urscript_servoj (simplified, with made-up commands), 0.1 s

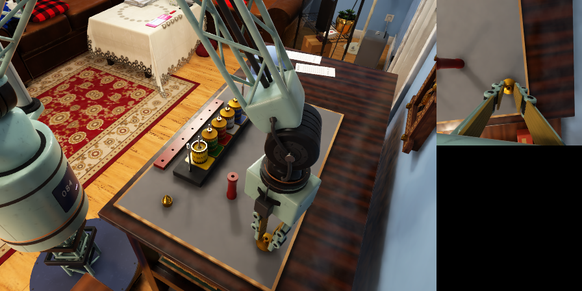R joints 17 41 106 0 33 117, 747 -223 49, 0 0 -100, 72 -70 0, 28. Torso joints 186. Camera 622 -562 707, 0 70 -71, 100 0 0
servoj([0.3007, 0.7089, 1.8585, -0.0049, 0.5726, 2.0448])
rq_move(214)
set_torso([0.186])

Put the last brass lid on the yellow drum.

rq_move(241)
